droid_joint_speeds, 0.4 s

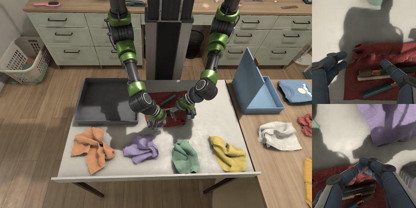R joints -15 -10 88 41 -71 94, 367 -71 36, 0 0 -100, 0 -100 0, 0, tips 0 -5 145, 12 -1 146, -12 5 147. L joints -20 -18 98 40 -70 99, 319 66 57, 1 0 -100, 0 -100 0, 70, tips 0 44 146, 12 -43 147, -12 -43 147. Torso joints 801. Base. Camera 780 -111 868, -55 4 -83, 3 100 3

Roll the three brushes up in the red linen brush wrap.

[0.03, 0.10, -0.11, 0.00, -0.01, -0.03, 1.00, 0.000, 0.000, 0.000, 0.000, 0.000, 0.000, 0.000, 0.000, 0.000, -0.16, -0.10, 0.15, -0.03, 0.08, 0.08, 0.44, 0.000, 0.000, 0.000, 0.000, 0.000, 0.000, 0.000, 0.000, 0.000, 0.000, 0.000, 0.000, 0.000]
